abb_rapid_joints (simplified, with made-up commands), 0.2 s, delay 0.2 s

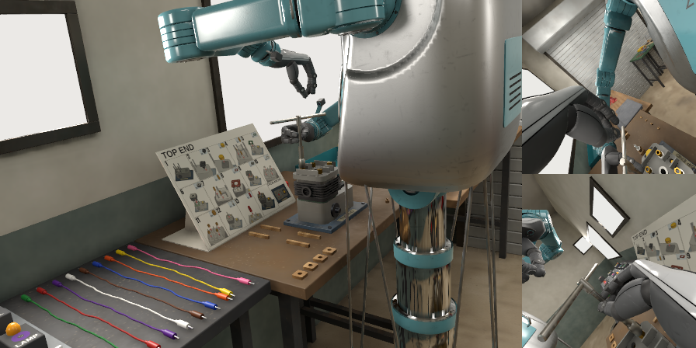R joints 51 39 -85 64 -9 72 146, 373 -104 258, -71 71 0, 71 71 0, 4, tips 15 38 124, 21 57 125, 4 57 125. L joints 87 22 -91 102 120 -39 -43, 333 -96 382, -9 -33 -94, 25 90 -34, 4, tips 15 -37 124, 24 -56 125, 6 -56 125. Torso joints 510. Base. Camera -313 937 498, 61 -75 -26, -79 -60 -10
T_ROB_R: MoveAbsJ [51.0,38.5,-85.3,63.6,-9.0,71.7,146.2], v10, fine, tool0;
T_ROB_R: g_MoveTo 3.6;
T_ROB_R: Set_thumb [14.7,38.5,124.0];
T_ROB_R: Set_index [21.0,56.8,125.0];
T_ROB_R: Set_middle [3.9,57.4,124.7];
T_ROB_L: MoveAbsJ [86.9,22.3,-90.8,102.4,120.3,-39.5,-42.7], v10, fine, tool0;
T_ROB_L: g_MoveTo 3.9;
T_ROB_L: Set_thumb [14.9,-37.5,124.3];
T_ROB_L: Set_index [24.1,-56.5,125.2];
T_ROB_L: Set_middle [6.2,-56.2,124.9];
Set_torso [509.9];
Set_base [0.0,0.0,0.0];

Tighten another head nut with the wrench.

T_ROB_R: MoveAbsJ [50.4,37.6,-85.4,61.8,-9.0,72.5,145.5], v40, fine, tool0;
T_ROB_R: g_MoveTo 0.0;
T_ROB_R: Set_thumb [16.3,48.0,120.5];
T_ROB_R: Set_index [20.4,50.3,123.0];
T_ROB_R: Set_middle [3.9,53.9,123.2];
T_ROB_L: MoveAbsJ [86.4,22.7,-91.3,103.1,119.7,-38.8,-42.6], v20, fine, tool0;
T_ROB_L: g_MoveTo 4.0;
T_ROB_L: Set_thumb [14.7,-37.6,124.3];
T_ROB_L: Set_index [24.0,-56.3,125.1];
